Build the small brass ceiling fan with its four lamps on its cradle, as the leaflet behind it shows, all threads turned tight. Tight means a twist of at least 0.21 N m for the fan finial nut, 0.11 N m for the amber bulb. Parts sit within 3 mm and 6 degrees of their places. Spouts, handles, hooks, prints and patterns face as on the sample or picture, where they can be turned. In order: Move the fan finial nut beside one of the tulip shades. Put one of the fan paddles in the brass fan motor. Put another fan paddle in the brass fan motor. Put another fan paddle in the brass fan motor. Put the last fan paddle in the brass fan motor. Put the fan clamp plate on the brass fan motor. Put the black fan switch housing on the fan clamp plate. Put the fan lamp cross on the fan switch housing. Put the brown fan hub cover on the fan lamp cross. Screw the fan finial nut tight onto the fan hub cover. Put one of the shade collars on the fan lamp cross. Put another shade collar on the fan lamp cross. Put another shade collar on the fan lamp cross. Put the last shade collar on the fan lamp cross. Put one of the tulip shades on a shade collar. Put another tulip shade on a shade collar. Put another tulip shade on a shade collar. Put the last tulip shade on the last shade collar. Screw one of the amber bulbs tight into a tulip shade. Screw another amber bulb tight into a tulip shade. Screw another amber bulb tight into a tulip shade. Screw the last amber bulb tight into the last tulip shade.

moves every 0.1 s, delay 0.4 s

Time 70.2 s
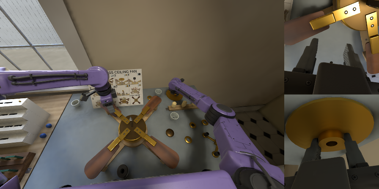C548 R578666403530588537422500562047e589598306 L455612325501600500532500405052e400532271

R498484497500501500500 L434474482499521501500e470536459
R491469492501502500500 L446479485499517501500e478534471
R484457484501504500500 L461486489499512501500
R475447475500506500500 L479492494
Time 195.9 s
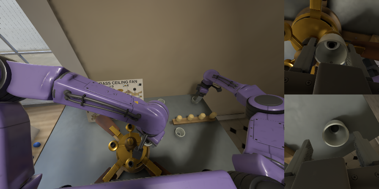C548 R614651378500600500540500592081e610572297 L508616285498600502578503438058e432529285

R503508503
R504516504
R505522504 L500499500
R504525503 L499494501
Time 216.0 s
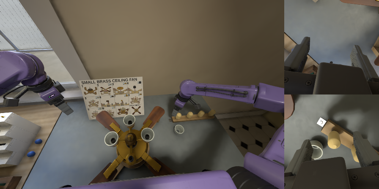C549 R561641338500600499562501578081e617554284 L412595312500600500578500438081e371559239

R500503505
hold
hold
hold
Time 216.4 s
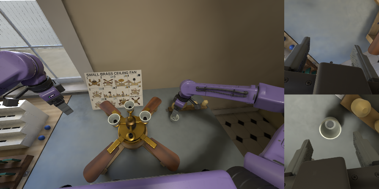C548 R561640340500600500562500579081e617554288 L411594313500600501578501438081e370560244

hold
hold
hold
hold
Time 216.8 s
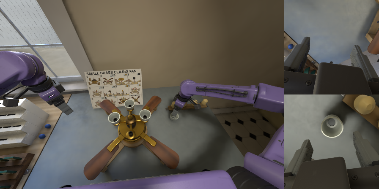C548 R561641339500600500562500578081e617554286 L411594312500600500578500438081e371559241

R500505501
R501511500
R501521500
R501529501
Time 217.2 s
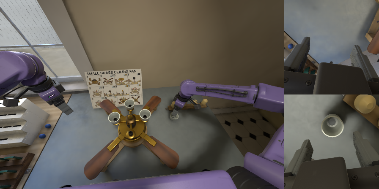C548 R561641339500600500562500578081e617554286 L411594312500600500578500438081e371559242

R501536501
R501538501e494514512
R501535500e496516510
R500530500
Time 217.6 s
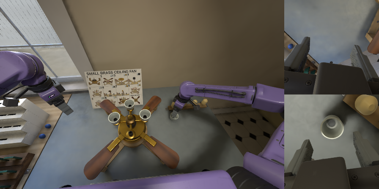C548 R561644339500600500562500578081e616555287 L411594312500600500578500438081e371559242

R500521500
R500513500
R500505500
R500502500500500500460
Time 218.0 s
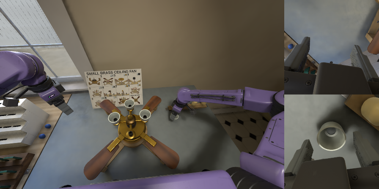C548 R561657340500600499562500578081e614559291 L411594312500600500578500438081e371559241

R500500500500500500460
R500500500500500500460
R500500500500500500490
R500499500500500500490
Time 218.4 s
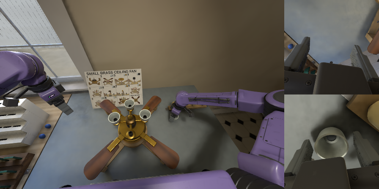C548 R561663340500600500562500578081e613562293 L411594312500600500578500438081e371559241

R499493499500500500490
R497484498
R491469494
R483456489
R473446482e501477490
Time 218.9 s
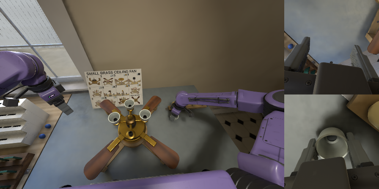C548 R561663340500600499562500578057e613562293 L411594312500600500578500438081e371559242

R465441477
R461439475
R459439475
R459439474e484466495
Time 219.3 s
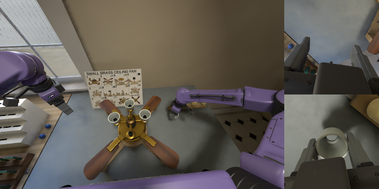C548 R557652337500600500562500578057e614557291 L411594312500600500578500438081e371559241

R459439474
R460439474
R460440474
R457445472e473467493
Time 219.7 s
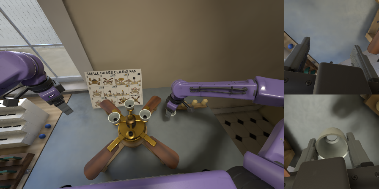C548 R544631329500600500562500578057e612547288 L411594312500600500578500438081e371559242

R452454469e469470496
R446469465e462473501
R441483462e454474504
R437496460e447478506
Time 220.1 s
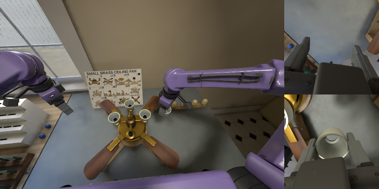C548 R532612321501600500562500578057e604534285 L411594312500600500578500438081e371559242

R436504459e443482507
R441515462e444489508
R449522466e448495508
R464524476
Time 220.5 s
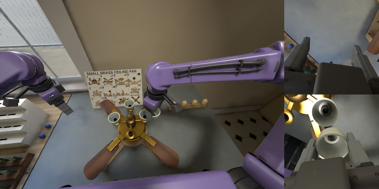C548 R512599307501600500562499578057e592524284 L411594312500600500578500438081e371559242

R477520485
R489512493
hold
hold
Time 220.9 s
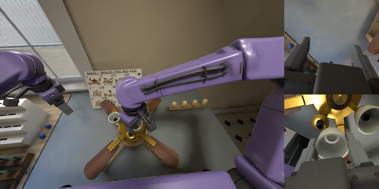C548 R493604294501600500562499578057e572519287 L412594312500600500578500438081e371559242

hold
hold
R499502501
R499505502
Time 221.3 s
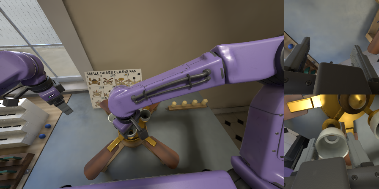C548 R488608291500600499562500578057e565519288 L411594312500600500578500438081e371559242

R498510502
R498513501
R499515500
R500515500
R500512500
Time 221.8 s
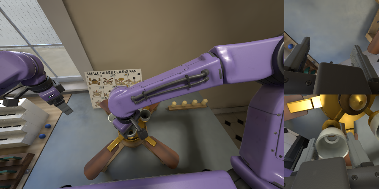C548 R488609292500600499562500578057e564519288 L411594312500600500578500438081e371559242

R500508500
R500504500
hold
hold
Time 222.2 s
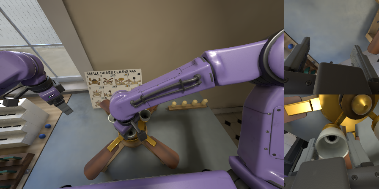C548 R488615292500600499562500578057e562520289 L412594312500600500578500438081e371559242

R500500500500500500524
hold
hold
hold
hold
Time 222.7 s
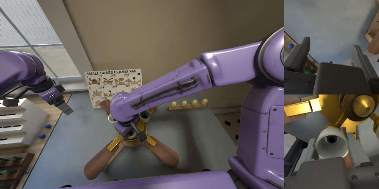C548 R488616292500600499562500578057e561521290 L411594312500600500578500438081e371559242

hold
R501499500
R501494500
R501486501e507498498
R504476504501497500500e515497497
R510470509501493500500
R524474521500484500500
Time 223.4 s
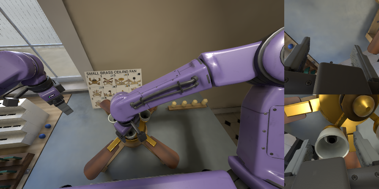C548 R488616292500600499562500578081e561521290 L412594312500600500578500438081e371559242

R537483532500475500472
R548493543499467500500e555527514
R554498548500463500500e557533513
R556503550500462499500e555538511
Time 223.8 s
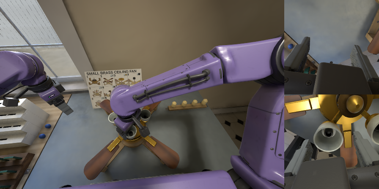C548 R490608294500600500558500581081e566520289 L412594312500600500578500438081e371559242

R556507549501462499500
R554516547501463499500
R552524546500464499500
R551531545500465499500e533543502
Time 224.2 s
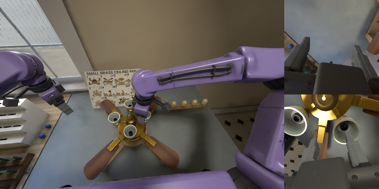C548 R503605307499600499528501596053e583528293 L411594312500600500578500438081e371559242

R550535545500465499500
R550537545501466500500
R550537544501466500500
R550537544501466500500
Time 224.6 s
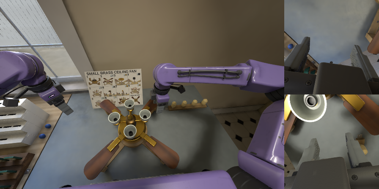C548 R524610326500600499478500598053e600541295 L411594312500600500578500438081e371560242

R550537544501466499500
R548536543501466499500e508529500
R545534541501468500500e505526501
R536527532501475500500e502523503
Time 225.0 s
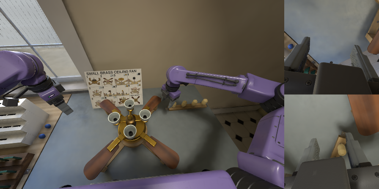C548 R542623341499600499440500580053e609555294 L411594312500600500578500438081e371559241

R526519523501482500500e500515503
R513510512e499506502
R505505506e499502501
hold
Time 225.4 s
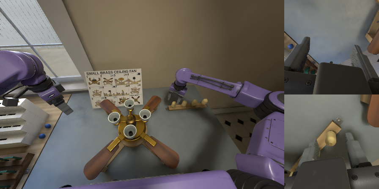C548 R558635356500600499414500550053e613565294 L411594312500600500578500438081e371559241

hold
hold
R500505500
R501511501
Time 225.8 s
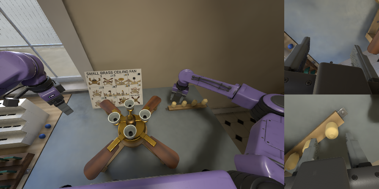C548 R563639361500600500408500540053e613569295 L411594312500600500578500438081e371559242

R501522501
R501530501
R501535500
R501532500
R500524500
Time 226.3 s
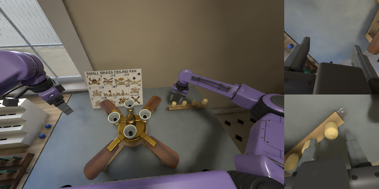C548 R563640361500600500408500540053e612569295 L411594312500600500578500438081e371559242

R500514500
R500507500
R500502500500499500460
R500500500500500500460e501504500
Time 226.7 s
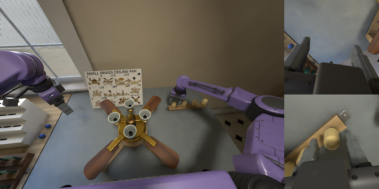C548 R563651361500600500408500540053e611573296 L411594312500600500578500438081e371559242

R500500500500500500460
hold
R500499500
R500496500
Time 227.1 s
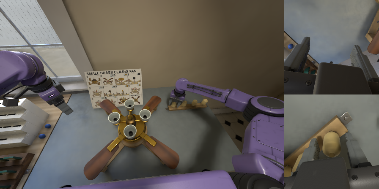C548 R563655361500600500408500540040e611574297 L411594312500600500578500438081e371559242

R500492500
R500483499500499500500
R498474498500497500500
R492464493500489500500
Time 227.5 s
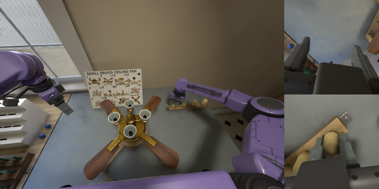C548 R563655361500600500408500540031e611575297 L411594312500600500578500438081e371559242

R483458487500480500500
R473455479500467500500e502487497
R465455473499457500500e500489499
R460455469499450500500
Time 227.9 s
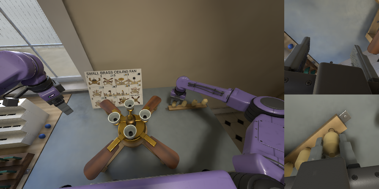C548 R563650361500600500408500539031e612573296 L411594312500600500578500438081e371559241

R459456467499447500500
R458456467499447500500
R458455467499447500500e489486507
R458455467499447500500e486487509
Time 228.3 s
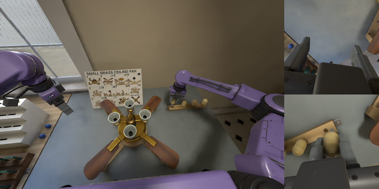C548 R555635355500600501400500506031e613569295 L411594312500600500578500438081e371559242

R458455467500447500500
R459456467500447500500
R459456467499447500500
R459459467499447500500e474485513
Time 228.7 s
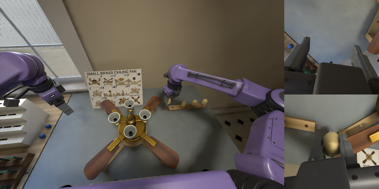C548 R541620343500600500417500445031e610563296 L411595312500600500578500438081e371560242

R458463467499448500500e470488515
R459474468499449500500e470495516
R462486470499452500500e470505518
R469504475499461500500e476520518
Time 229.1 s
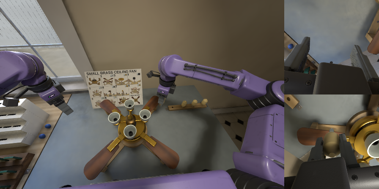C548 R527604332500600501467501406031e604557299 L411594312500600500578500438081e371559242

R478516482500471501500e480533517
R488523490500484501500e488534512
R495520496e495527507
R499513499
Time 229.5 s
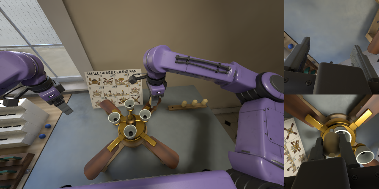C548 R513593320501600500529500404031e593555305 L412594312500600500578500438081e371559242

R500506500500500500500
hold
hold
hold
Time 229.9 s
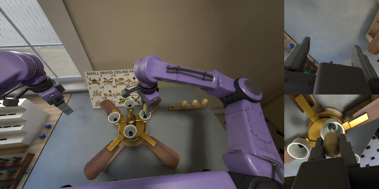C548 R507599315500600500553500415031e588565309 L411594312500600500578500438081e371559241

hold
hold
R501500500
hold
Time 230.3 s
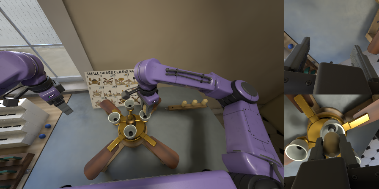C548 R507601315500600500554500416031e588567310 L412594312500600500578500438081e371559242

R501500500
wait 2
R500501499
R499503499
R497505498
R497505498
R497506497
R497506497
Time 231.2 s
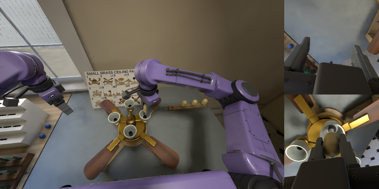C548 R507601315500600500553500415031e588567310 L411594312500600500578500438081e371559242

R498506498
R499505499
R500505500
R500505500
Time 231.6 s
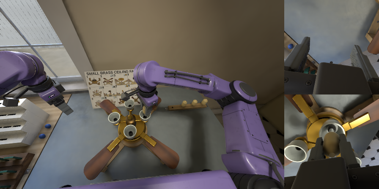C548 R506603315500600500553500415031e587568310 L411594312500600500578500438081e371559242

R500505500
R500505500
R500506500
R500505500
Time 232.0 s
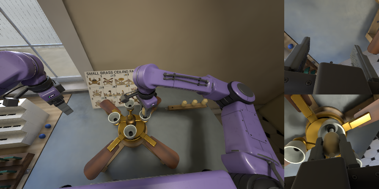C548 R505605314500600500553500415031e587569310 L411594312500600500578500438081e371559242

R500500500
hold
hold
hold
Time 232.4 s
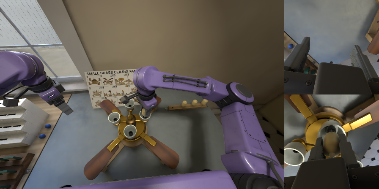C548 R505607314500600500553500415031e587570310 L411594312500600500578500438081e371559242

hold
hold
R500500500500504500500
R500500500500525500500
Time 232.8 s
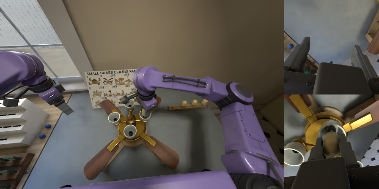C548 R505607314500600500553500415031e587570310 L411594312500600500578500438081e371559242

R500500500500548500500
R500501500500566500500e506472494
R500501500500571500500
R501501500500572500500e501473493
R501501500500572500500
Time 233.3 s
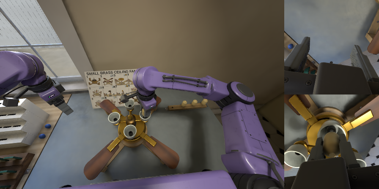C548 R505607314500600500540500408031e587569310 L411594312500600500578500438081e371559242

R501501500500573499500e500471491
R501501500500573499500
R501501500500573499500e497471490
R501501500500572500500
